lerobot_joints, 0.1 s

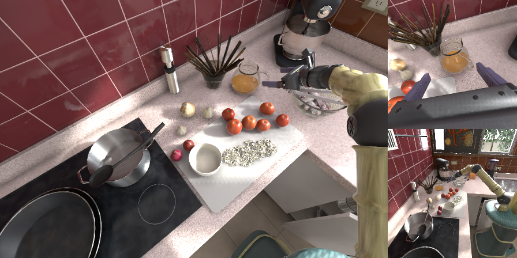R joints 37 52 -24 74 92 52 74, 637 -459 1062, 84 -1 -55, -2 -100 0, 110. Torso joints 697. Camera 392 148 1602, 43 -29 -85, -64 -77 -6
{"j1.pos": 36.8, "j2.pos": 51.9, "j3.pos": -23.6, "j4.pos": 74.2, "j5.pos": 92.0, "j6.pos": 52.2, "j7.pos": 73.5, "grip.pos": 100, "t1.pos": 696.7}

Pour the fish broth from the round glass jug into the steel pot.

{"j1.pos": 36.3, "j2.pos": 52.6, "j3.pos": -24.5, "j4.pos": 72.8, "j5.pos": 90.1, "j6.pos": 52.0, "j7.pos": 75.7, "grip.pos": 100, "t1.pos": 696.7}
